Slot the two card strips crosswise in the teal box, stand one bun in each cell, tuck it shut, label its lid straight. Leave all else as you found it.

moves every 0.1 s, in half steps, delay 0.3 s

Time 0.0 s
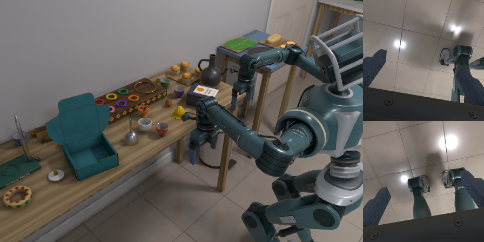C536 R575717581499600500569501572110e637671623 L526711483500600500569500572110e568655421

hold
R496494504502500502500
R492484512506500504500
R483468527514500510500
R473450543525500515500
R464430557533502519500
R456416567537502523500
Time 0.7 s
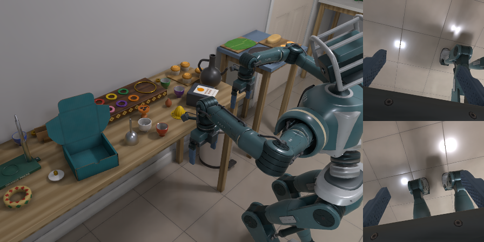C536 R574713584496600505569499572110e637668622 L526711483500600500569500572110e568655421

R456414567537500525500
R462422561533500523500
R472442547527502517500
R481462531518502511500
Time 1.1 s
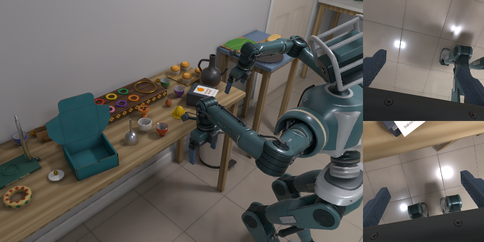C536 R566696597481593531570491570110e639657619 L526711483500600500569500572110e568655421

R490480514
R496492506502500502500
hold
hold
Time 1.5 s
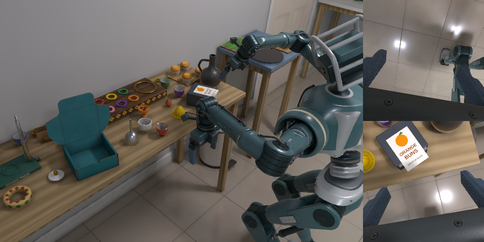C536 R561687605474586544572487568110e640652618 L526711483500600500569500572110e568655421

hold
R500496500 L500496500
R500486500e500484500 L500486500e500486500
R500472500e500470500 L500472500e500470500
R500460498e500460500 L500460500e500460500
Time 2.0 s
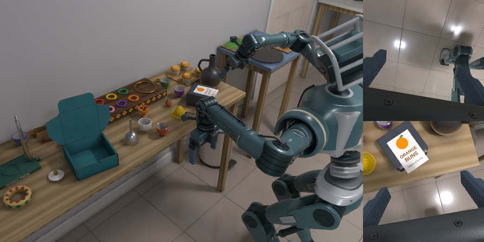C536 R561687605474586544572487568110e640651618 L526711483500600500569500572110e568655421

R500452500e500456498 L500452500e500458500
R500448500e500452498 L500448500e500456500
R502450500e500454500 L500450500e500456500
R500456500e500456500 L500456500e500456500
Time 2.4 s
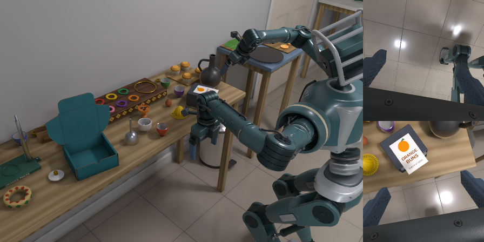C536 R561678605474586544572487568110e640643617 L526703483500600500569500572110e568648421

R500460500e500458500 L500460500e500456500
R500460500e500458500 L500460500e500458500
R500458500e500458500 L500458500e500458500
R500458500e500458500 L500458500e500458500
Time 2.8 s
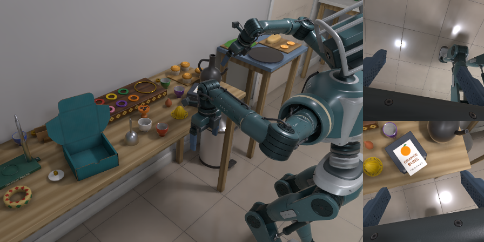C536 R561668605474586544572487568110e640634617 L526693483500600500569500572110e568638421

R500460500e500458500 L500460500e500458500
R500460500e500458500 L500460500e500458500
R500458500e500458500 L500458500e500458500
R500462500e500460502 L500462500e500458500
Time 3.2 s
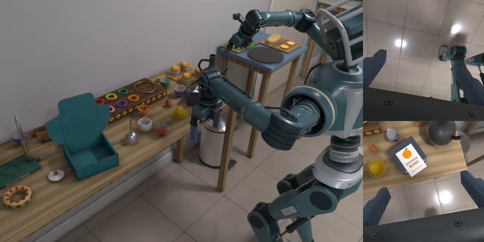C536 R561659605474586544572487568110e640625617 L526684483500600500569500572110e568629421

R500472500e500466504 L500474500e500462500
R500488500 L500488500
hold
hold
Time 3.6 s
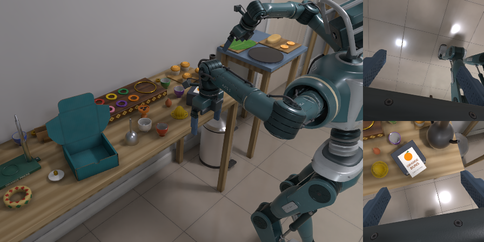C536 R561651605474586544572487568110e640616617 L526676483500600500569500572110e568620421

L500498500
hold
hold
B500501500
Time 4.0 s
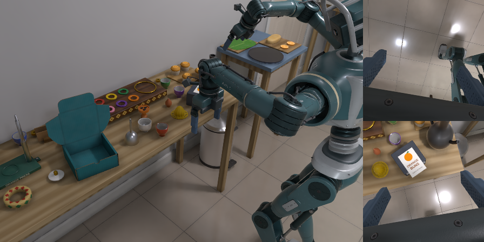C536 R561651605474586544572487568110e640616617 L526676483500600500569500572110e568620421

B501503499
B501505498
B502507498
B502509498
B503511497
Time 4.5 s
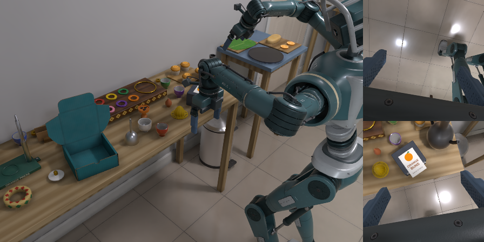C536 R561651604474586544572487568110e639616617 L525676483500600500569500572110e567620420

B504514495
B504516495
B505518495
B505519494
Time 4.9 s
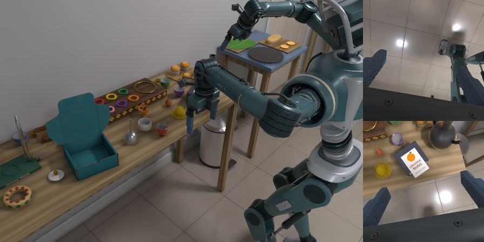C536 R558651603474586544573488567110e636616615 L521676482500600500570500572110e562620419

B506521493
B506523493
B507525492
B507527492
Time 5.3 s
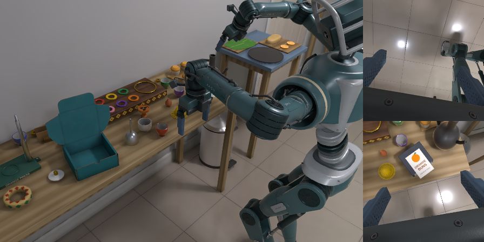C536 R552651600475586544574487566110e630616610 L513676480500600500571500570110e553620416

B508529491
B508530491
B508532490
B509533490
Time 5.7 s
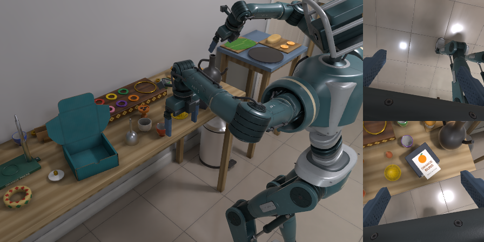C536 R544651597476586545576487564110e623616605 L502676477500600500573500569110e540620412

B509534490
B510535489
B510536489
B510537489
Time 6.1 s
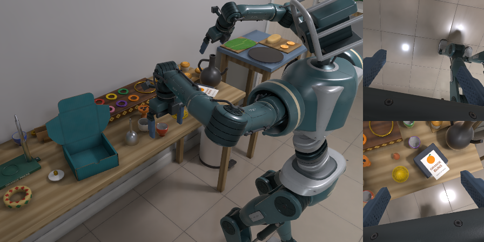C536 R534651592477586546577487562110e613616598 L489676474500600500575500566110e525620408

B510538488
B510539488
B511540488
B511540488
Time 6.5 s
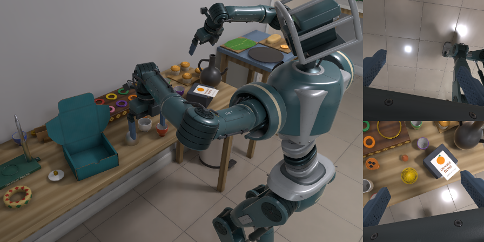C536 R522651588479586546580487559110e602616591 L473676471500600500577500564110e507620405

B511540487
B511541487
B511541487
B511541488
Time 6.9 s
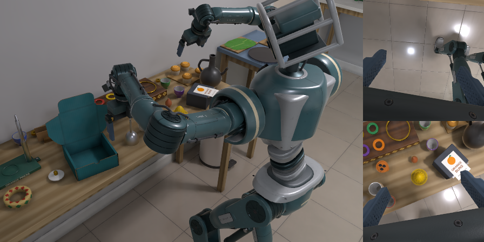C536 R510651584481586547582487556110e589616584 L456676469500600500579500561110e488620401

B511541488
B511541488
B511540487
B511540487
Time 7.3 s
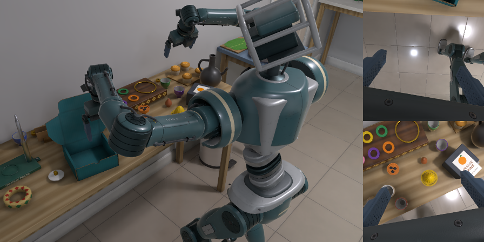C536 R497651580482586548584487553110e576616577 L439676467500600500582500558110e468620398

B511539488
B511539489
B510538489
B510537488
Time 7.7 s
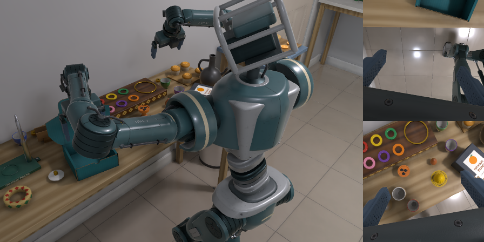C536 R484651577484586549586487550110e563616571 L422676466500600500584500555110e448620396

B510536488
B509535489
B509534490
B509532490
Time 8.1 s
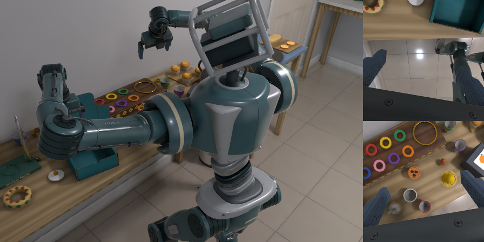C536 R472651574486586549587487547110e551616566 L406676466500600500586500552110e430620395

B508531491
B508529491
B507528491
B507526492
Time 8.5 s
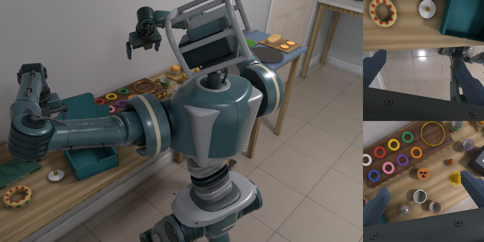C536 R461651572488586549589487544110e540616561 L392676466500600500587500549110e414620394

B506525493
B506523493
B506521493
B505518494
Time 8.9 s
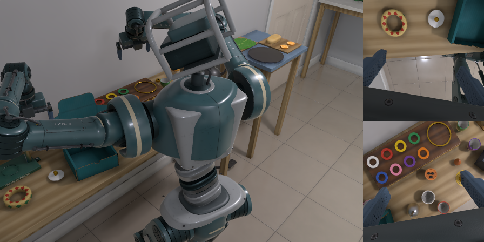C536 R453651571489586550590487542110e531616558 L381676466500600500588500547110e401620394

B504517495
B504515496
B504513496
B503510497
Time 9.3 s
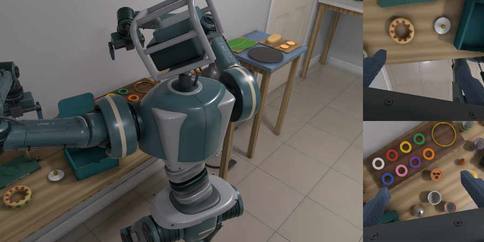C536 R446651570490586550591487541110e525616556 L373676467500600500589500545110e392620394

B502508497
B501506498
B501504499
hold
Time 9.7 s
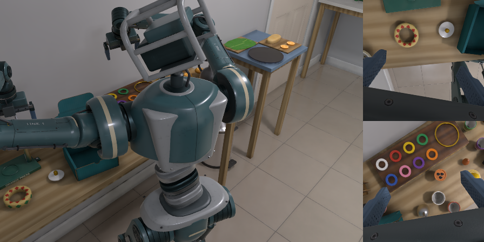C536 R443651569490586550591487540110e521616555 L368676467500600500590500545110e386620394

hold
hold
hold
hold
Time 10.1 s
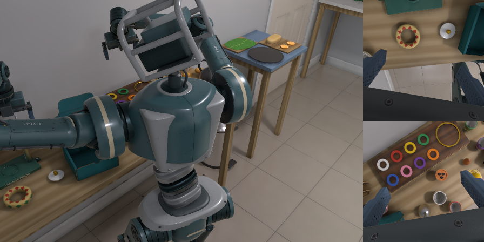C536 R442651569490586550591487539110e520616554 L367676467500600500590500544110e385620394

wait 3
L498504500500496498500e496510498
L498508500502492498500e494522496
L496514500504488496500e490534496
L496518502504484496500e488540496
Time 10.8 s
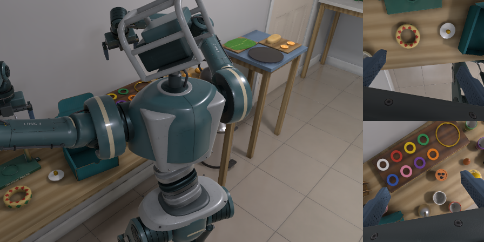C536 R442651569490586550591487539110e520616554 L367676467500600500589500545110e385621394

L498520510502480494500e480548505
L499522516502480494500e476556511
L499522522502480494500e475560517
L501520528500482496500e473556525
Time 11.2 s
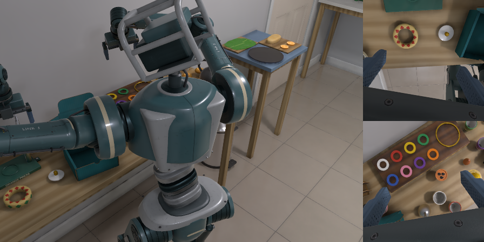C536 R442651569490586550591487539110e520616554 L367679467503600503584496554110e382629394

L503518534498482498500e471548533
L503512540498484500500e471538541
L503506542496486502500e473532545
L503502540496488504500e475524545
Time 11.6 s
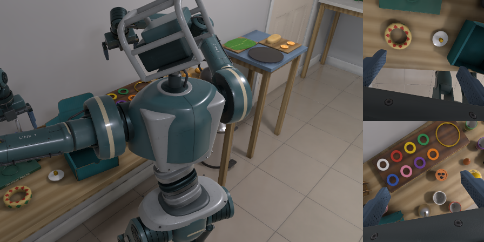C536 R442651569490586550591487540110e520616554 L367683473507600504575492565110e377641399

L503498536496490506500e479518543
Re500500500 L503494532496492506500e483508539
L501492526496494506500e487504530
L499492518498496506500e491500522
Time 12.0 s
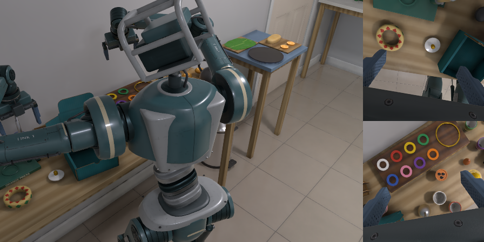C536 R442651569490586550591487539110e520616554 L368684481504600502568496573110e372646409

L500498510e496500512
Le498500504
L500500500500500500500
hold
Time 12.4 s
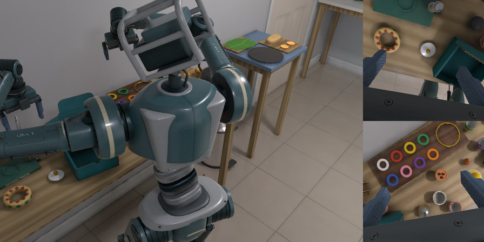C536 R442651569490586550591487539110e520616554 L368683486500600500566500576110e370647414

hold
L500502508500494500460
L501508520500488500460
L499514536500480500460
L500520550500470500460
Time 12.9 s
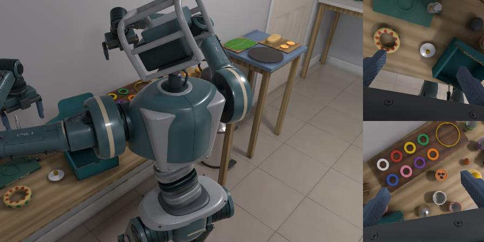C536 R442651569490586550591487539110e520616554 L368683487500600500564500577110e370647414

Re500502500 L500528566500460500460e486508560
L498536576500454502460
L497538580500452502460
L497542578500450500463
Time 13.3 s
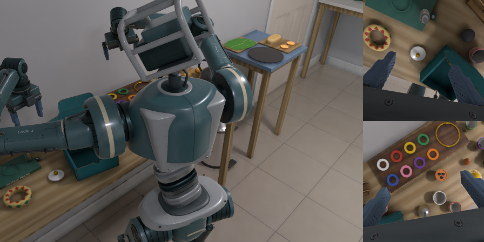C536 R442651569490586550591487539110e520616554 L368688497501600500546500589074e367649424

L496546576500450500500
L494550576500450502500
L494552574502450502500
L494554570502450502500
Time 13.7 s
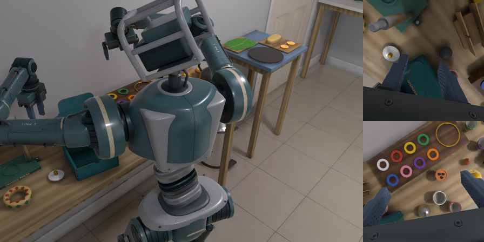C536 R442651569490586550591487539110e520616554 L368697514501600499512501599038e367653441

L492556566500452502500
L492556564500452500500
L494552556502458500500e516514554
L495544544502466502500
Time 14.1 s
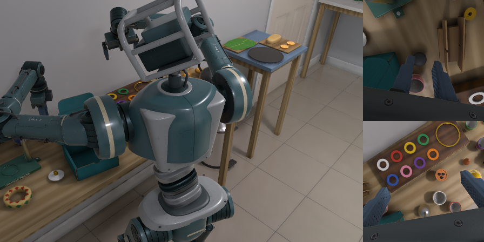C536 R442651569490586550591487539110e520616554 L367708529500600499475501597028e369658455

L497530530502476502500
L499518518500484500500
L498508508
hold
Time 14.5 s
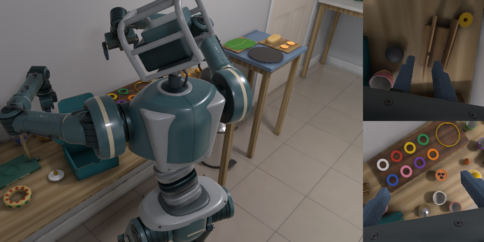C536 R442651569490586550591487539110e520616554 L366718539500600499451500587028e373661465

L500500500
hold
L500502500
L500506500
L500514502
L500528502
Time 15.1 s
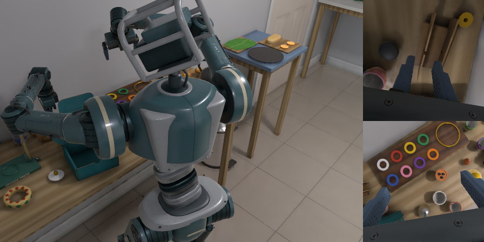C536 R442651569490586550591487539110e520616554 L366719540500600499448501585028e373662466

L500538502
L500544502
L500546502
L500540502
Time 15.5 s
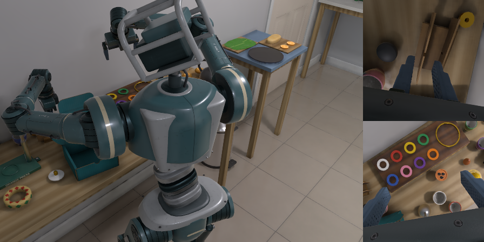C536 R442651569490586550591487539110e520616554 L366723541500600499448501585028e374664467

L500532500
L500522500
L500514500
hold
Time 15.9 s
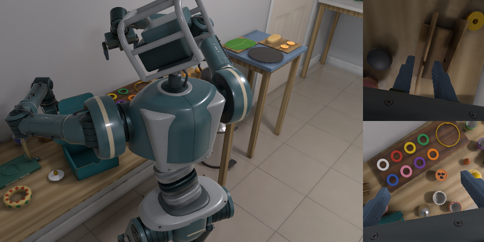C536 R442651569490586550591487539110e520616554 L366732541500600499448501585028e376668468

L500502500
L498500500500500500472
hold
L500500500
